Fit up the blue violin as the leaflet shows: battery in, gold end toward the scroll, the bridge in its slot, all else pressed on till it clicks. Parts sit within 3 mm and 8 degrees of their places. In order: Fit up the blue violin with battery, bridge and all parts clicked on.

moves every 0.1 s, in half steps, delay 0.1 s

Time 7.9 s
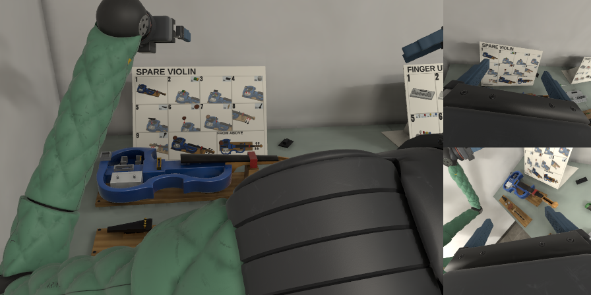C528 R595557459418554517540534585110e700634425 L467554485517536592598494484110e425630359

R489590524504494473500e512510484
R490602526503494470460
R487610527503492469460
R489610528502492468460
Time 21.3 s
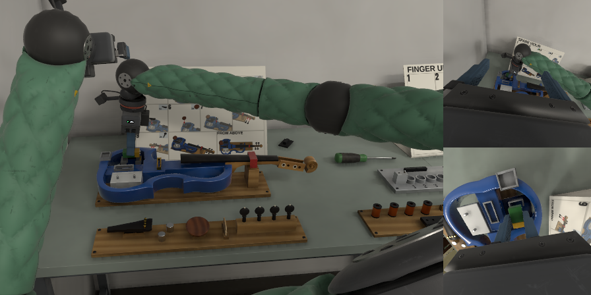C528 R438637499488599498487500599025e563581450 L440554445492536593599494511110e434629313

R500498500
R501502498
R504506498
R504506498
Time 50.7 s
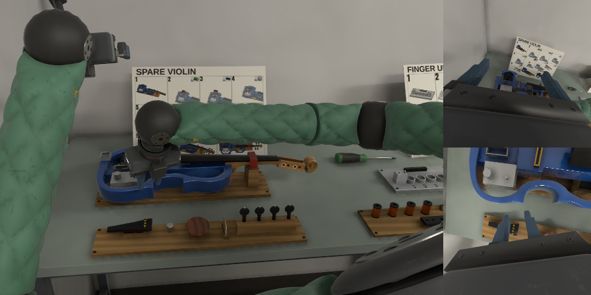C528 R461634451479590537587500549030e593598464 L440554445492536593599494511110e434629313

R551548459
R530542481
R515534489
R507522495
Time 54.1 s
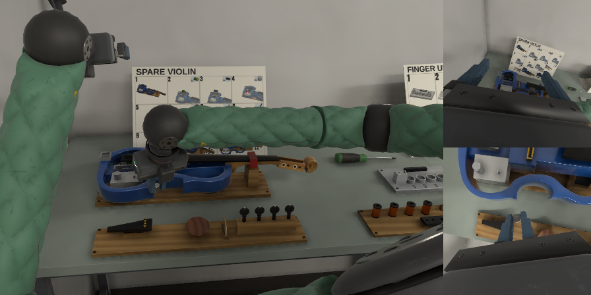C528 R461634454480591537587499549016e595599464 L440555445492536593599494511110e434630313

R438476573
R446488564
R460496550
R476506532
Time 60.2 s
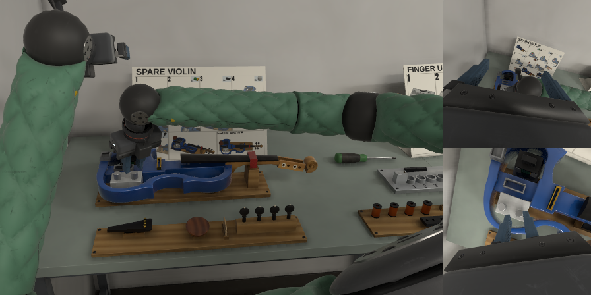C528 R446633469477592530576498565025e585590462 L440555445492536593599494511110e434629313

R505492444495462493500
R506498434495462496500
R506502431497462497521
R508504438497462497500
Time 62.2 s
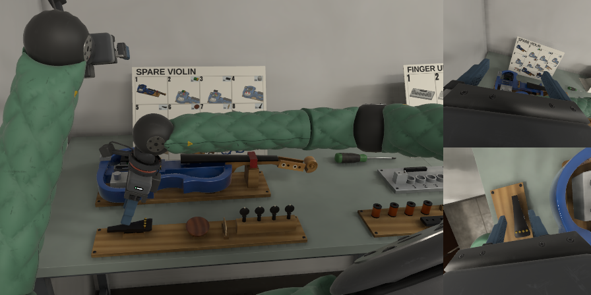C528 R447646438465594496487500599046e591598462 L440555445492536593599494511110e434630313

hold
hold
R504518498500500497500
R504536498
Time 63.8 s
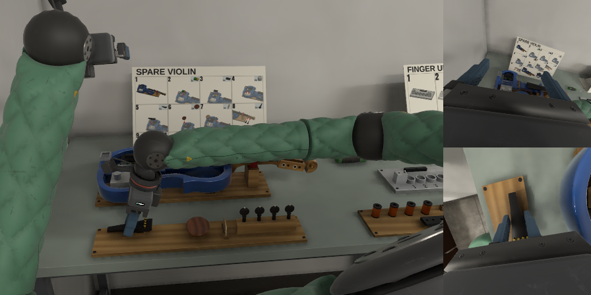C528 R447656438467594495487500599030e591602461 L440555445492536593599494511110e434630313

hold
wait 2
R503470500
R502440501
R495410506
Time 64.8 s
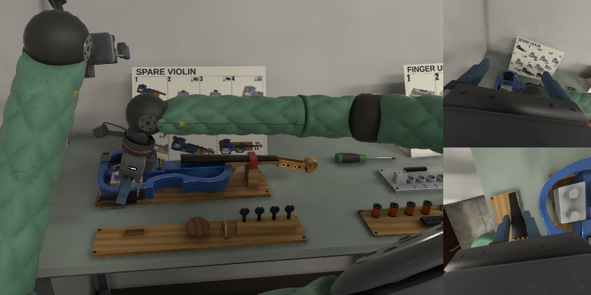C528 R443636445467594495487500599030e588592463 L440555445492536593599494511110e434630313

R472470604500500503500
R476476608
R479482605
R482488595
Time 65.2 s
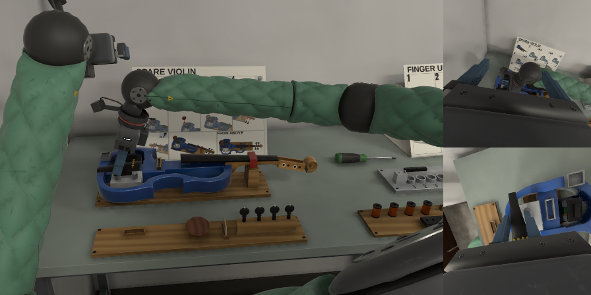C528 R437631467466594495487501599030e583586463 L440555445492536593599494511110e434630313

R484494581
R490506558
R495512537
R500514516
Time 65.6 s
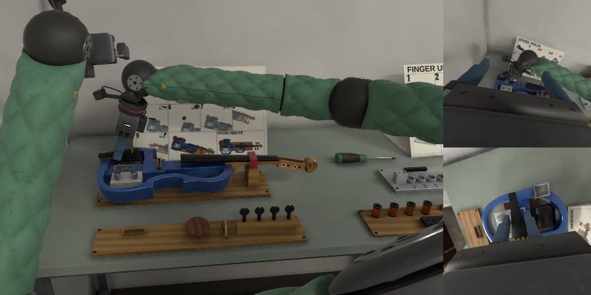C528 R433631482466594495487501599030e578582460 L440555445492536593599494511110e434629313

R502512504
R503508500
R504504498
R504500498
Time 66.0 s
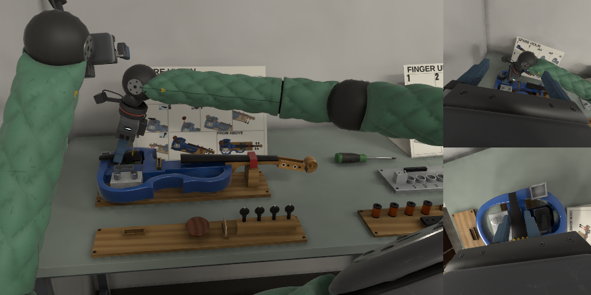C528 R433634484466594495487500599030e577583460 L440555445492536593599494511110e434629313

R504500498
hold
hold
hold
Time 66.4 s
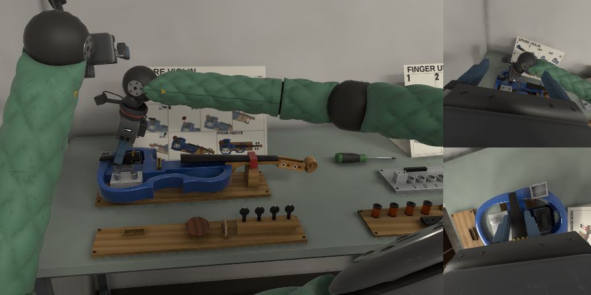C528 R433635484466594495487500599030e577583460 L440555445492536593599494511110e434629313

hold
R503496500
R501500498
R501504498502500501500
R503508497
R504508498
R503508500
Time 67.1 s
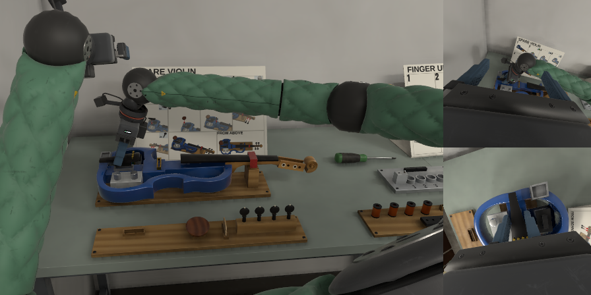C528 R433636484466594496487500599030e577584459 L440555445492536593599494511110e434629313

R503506500e476514479
R504506498
R503510497
R503510500
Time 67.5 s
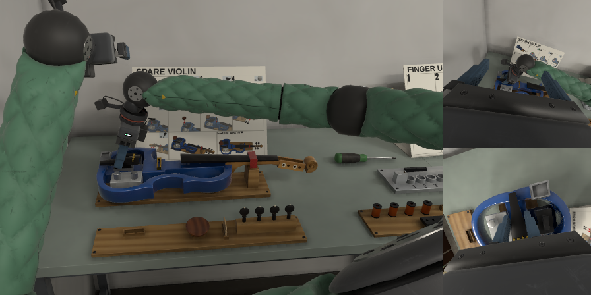C528 R433639484466594496487500599030e577586459 L440555445492536593599494511110e434629313

R501510498
R503512497
hold
R503498500
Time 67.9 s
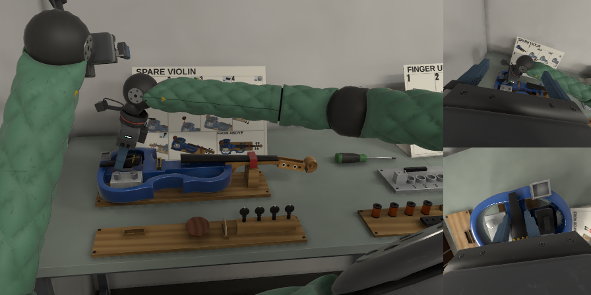C528 R433639484466594496487499599030e576586458 L440554445492536593599494511110e434629313

hold
hold
hold
hold
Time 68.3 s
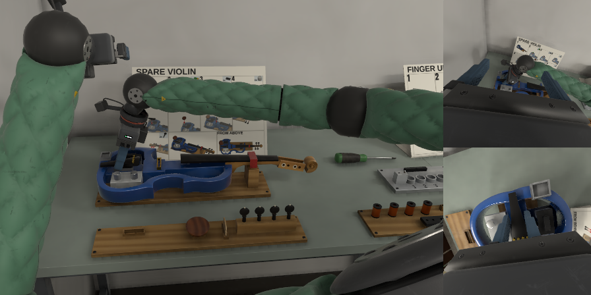C528 R433639484466594496487499599030e576586458 L440555445492536593599494511110e434629313

hold
R503498497500500500515
R503498497500500500512
hold
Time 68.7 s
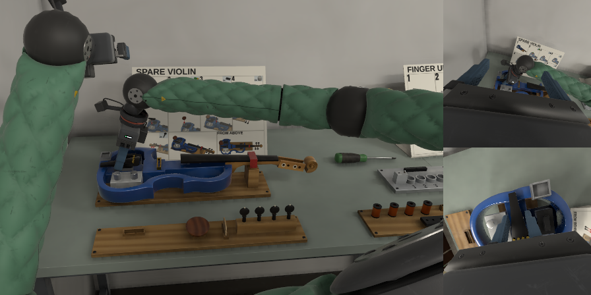C528 R433640484466594496487499599043e576586458 L440555445492536593599494511110e434629313

hold
hold
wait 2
R503494500
R503476500500504500500
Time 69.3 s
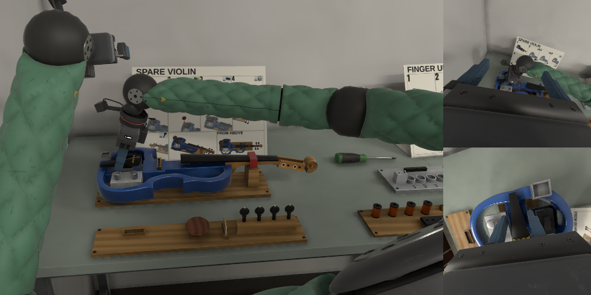C528 R433640484466594496487499599042e576586458 L440555445492536593599494511110e434629313

R505458497500510497500
R514450493498522496500
R523456485500532494500
R536462476500538494500
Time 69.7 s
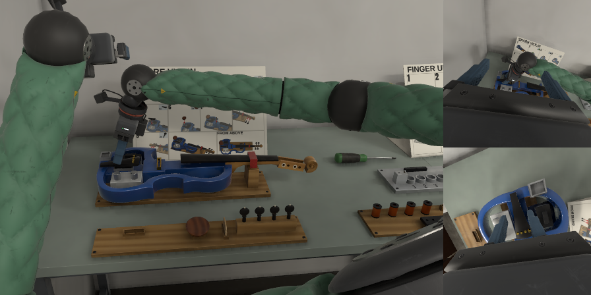C528 R434633483468595499498500600042e577583460 L440555445492536593599494511110e434629313

R547470464500540494500
R563478454500542494500
R570484442500540494528
R576490438501540496500
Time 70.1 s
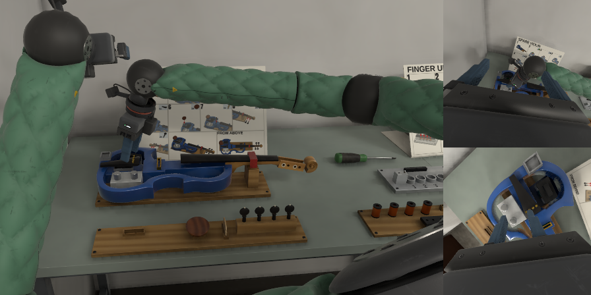C528 R444627475472596508526500596042e585582465 L440555445492536593599494511110e434629313

R577494437501540496500
R575498440501540498500
R570498442501540498500e527526505
R569500443501540498500
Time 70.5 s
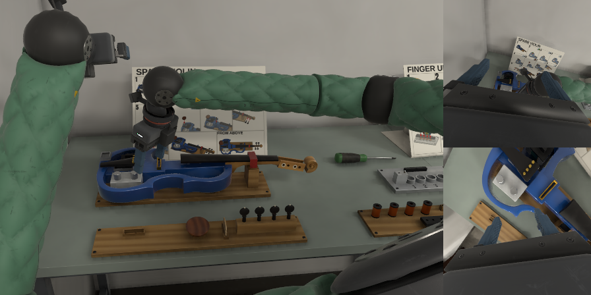C528 R459627463477596517553498585070e596583470 L440555445492536593599494511110e434629313

R569498443503540500500
R571500445504540501500
R570504442504540501500
R565510448504540501500
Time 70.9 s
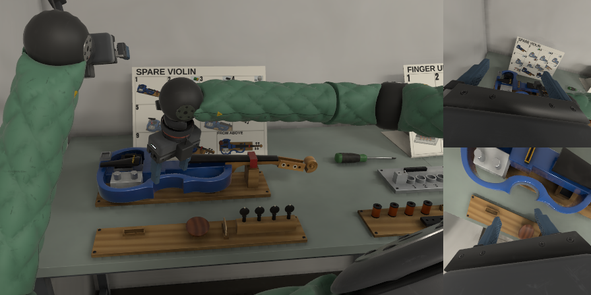C528 R473627451482595525575497566070e603588471 L440555445492536593599494511110e434629313

R557518454506540502500
R549528461506540502500
R541536467506538505500
R534544476508538506500e500514494
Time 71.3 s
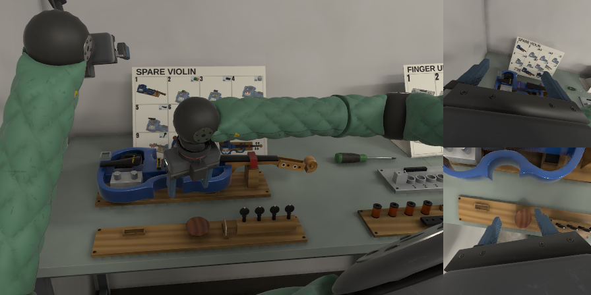C528 R484632443488594533590496543070e607594470 L440555445492536593599494511110e434630313

R526548482508536506500e494498498
R515540492506530505500e489486501 L504496498
R511536493505522504500e486486501
R507524498503514503500e489490501
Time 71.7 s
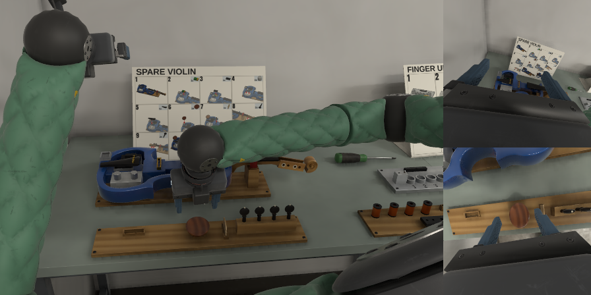C528 R488641440493591540598499520070e607595470 L440555445492536593599494511110e434629312

R504516498502510501500e493502496
R503508500502506501500
R503506500502504501500
R504506498
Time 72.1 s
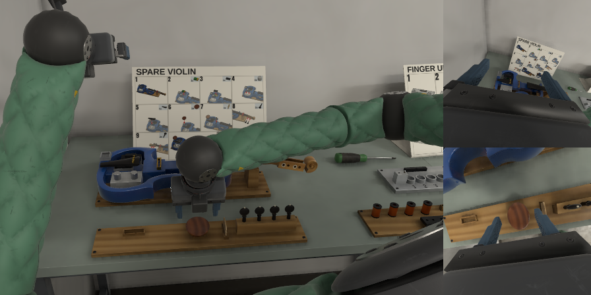C528 R488645440494591542599500514070e606594470 L440555445492536593599494511110e434629312

R504504498
hold
R501498498
hold
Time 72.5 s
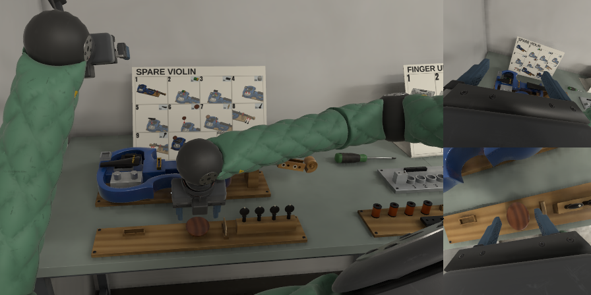C528 R488646440494591542599500513070e606594470 L440555445492536593599494511110e434629312

hold
R502518501
R500536500
R501540498
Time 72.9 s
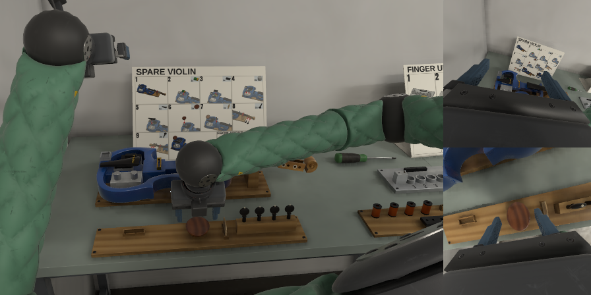C528 R488649440495591542599500513070e606595469 L440555445492536593599494511110e434629312

R501528498
R502518501
R503514500
hold
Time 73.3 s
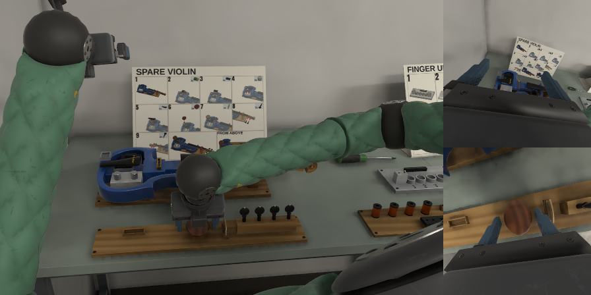C528 R488655440495591542599500513070e606599468 L440555445492536593599494511110e434629312

hold
hold
R501498498499500502460
R501498498499500502460
R503498500500500500460
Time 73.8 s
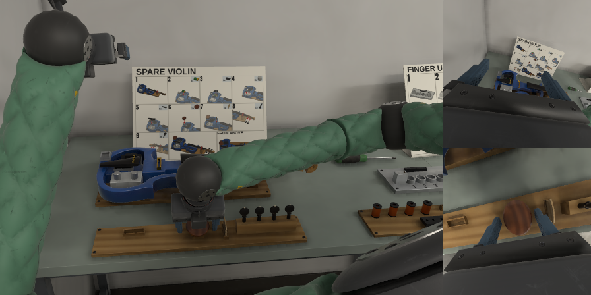C528 R488656440494591542599500513070e606599468 L440555445492536593599494511110e434629312

hold
R501498498500500500460
R503496497500500500490
R503496497500500500490
R503498500500500500490
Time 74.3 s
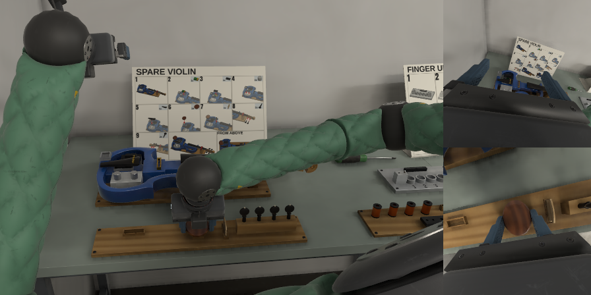C528 R488656440495591542599500513054e606599468 L440555445492536593599494511110e434629312

R503498500
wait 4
R500470500
R494440500
R474418509
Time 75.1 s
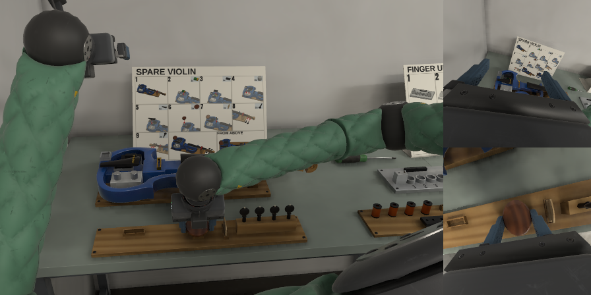C528 R488654440495591542599500513054e606599468 L440555445492536593599494511110e434629312

R449416517
R423428526
R409448533
R406466543
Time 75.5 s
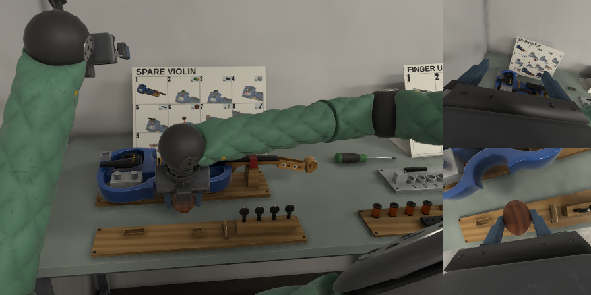C528 R478639443495591541599500513054e597590468 L440555445492536593599494511110e434629312

R405468553
R411472561
R418474569
R422478576
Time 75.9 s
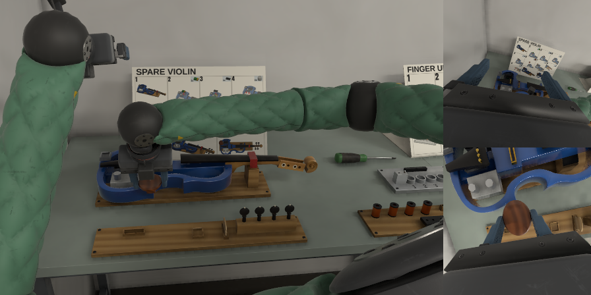C528 R458633454496591541599499513054e583584463 L440555445492536593599494511110e434629313

R424478580
R426478587
R431480588
R431482591
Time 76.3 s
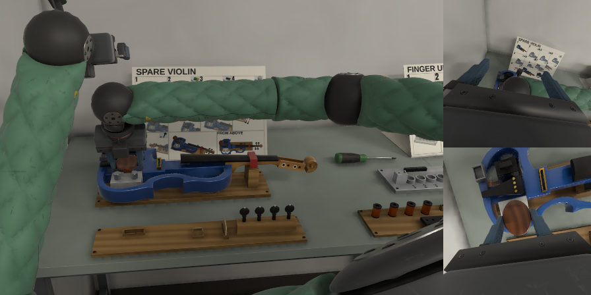C528 R441629470495591541599499513054e571578457 L440555445492536593599494511110e434629313

R433482588
R440490583
R452498569
R467504551
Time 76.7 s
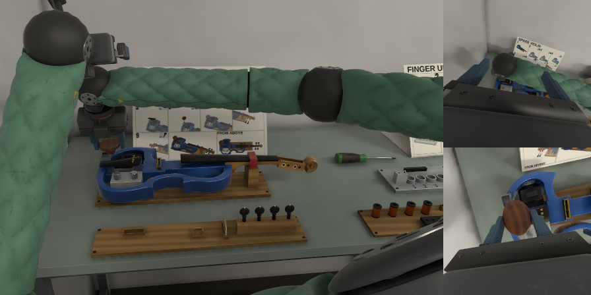C528 R427627488495591541599499513054e556572446 L440555445492536593599494511110e434629313

R483508530
R497512516
R505512507
R506510500
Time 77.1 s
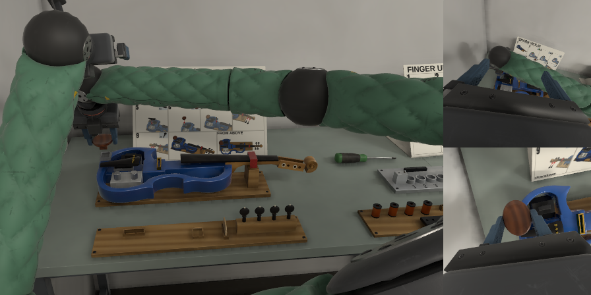C528 R421629496495591541599500513054e547570438 L440555445492536593599494511110e434629313

hold
R504500495
R505498497
R507498498
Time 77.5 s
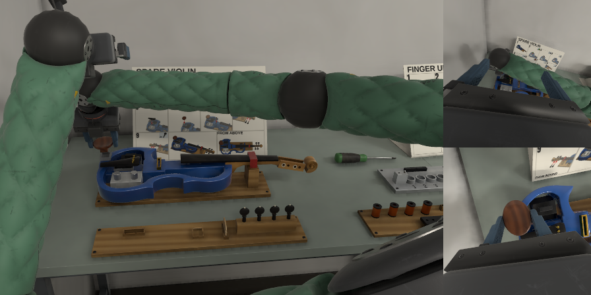C528 R421631496495591542599500513054e546571437 L440555445492536593599494511110e434629313

hold
R507496498
hold
hold
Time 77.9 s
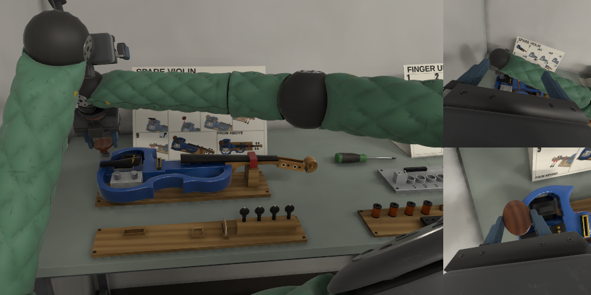C528 R421632496495591542599500513054e546571437 L440555445492536593599494511110e434629313

hold
R507498498
R508502499500502500500
R507506501
R507506498
R505508497
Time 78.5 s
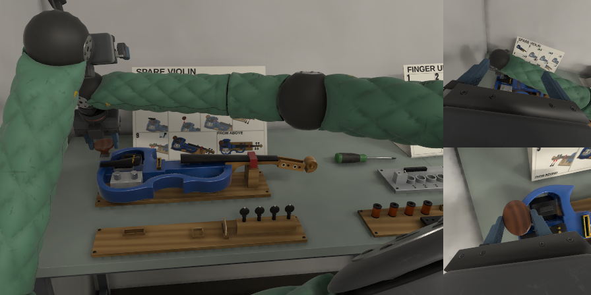C528 R421633496495591542599500512054e546571436 L440555445492536593599494511110e434629313

R508508496
R507506495
R507506498
R507508498
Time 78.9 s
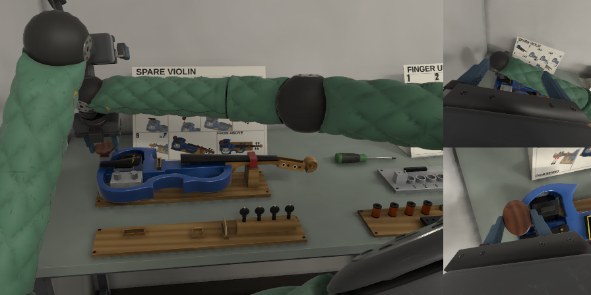C528 R421635496495591542599500512054e546573436 L440555445492536593599494511110e434629313

R508508496
R508510496
R508514496
hold
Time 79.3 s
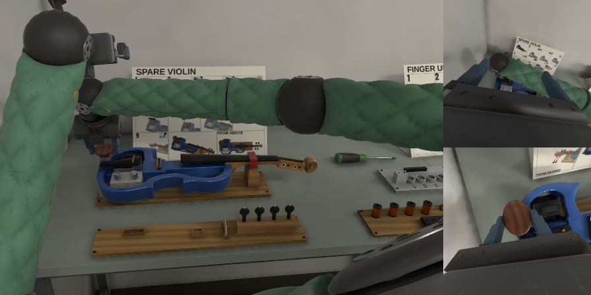C528 R421636496494591542599500512054e546573435 L440555445492536593599494511110e434629313

R507494498
hold
hold
R507494498502500501500
